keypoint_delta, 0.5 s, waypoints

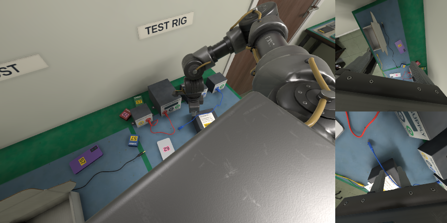R 135 658 437, 14 99 5, 1 -5 100, 35. L -485 288 94, 0 100 0, 4 0 100, 110. Base. Camera 770, 0 84 55, 100 0 0

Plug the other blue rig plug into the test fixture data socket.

R439543447525496502494501498 L500501500 B500500500
